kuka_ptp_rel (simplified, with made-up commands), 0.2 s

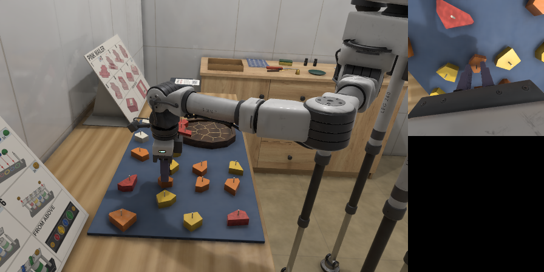R joints -39 92 94 93 88 86 149, 779 -75 46, 0 -1 -100, -39 -92 1, 21. Torso joints 643. Base. Camera 967 584 531, -36 -80 -47, -92 39 5

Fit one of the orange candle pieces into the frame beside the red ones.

GRIP(0.0)
